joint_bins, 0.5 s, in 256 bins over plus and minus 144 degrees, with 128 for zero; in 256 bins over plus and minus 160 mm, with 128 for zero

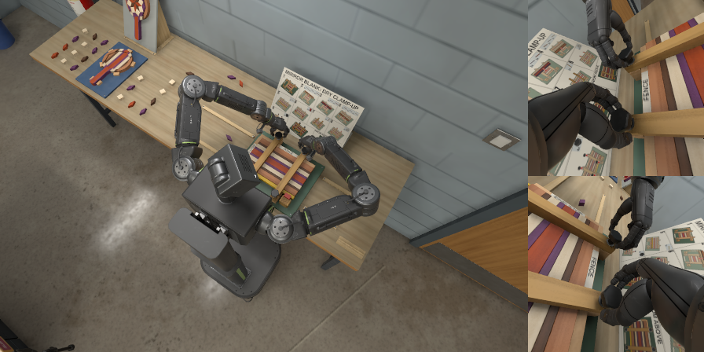R joints 103 43 -114 106 101 -37 -11, 503 -81 107, -1 -2 -100, 40 92 -2, 41, tips 12 13 104, 20 66 105, 6 67 105, -8 34 51, -18 34 46. L joints 115 35 -131 108 98 -24 8, 507 70 106, 0 1 -100, -52 85 1, 40, tips 13 -13 105, 21 -66 106, 5 -66 106, -8 -34 50, -18 -33 46. Torso joints 729. Base. Camera -157 -294 1355, 33 22 -92, 56 -83 0

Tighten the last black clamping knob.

119 119 139 108 145 98 78 96 128 133 128 128 123 128 127 123 128 128 128 131 127 127 130 119 127 142 134 100 91 188 92 128 124 128 127 132 128 128 133 128 128 130 131 127 128 131 128 128 128 128
